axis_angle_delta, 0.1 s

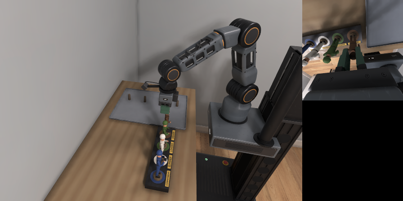R 419 236 176, 1 0 -100, 1 -100 0, 18. Base. Camera 361 884 683, 15 -80 -58, -98 -21 3

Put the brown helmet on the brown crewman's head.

position: 0.0 -0.1 -0.1; gripper: 4.0
base: 0.0 0.0 0.0
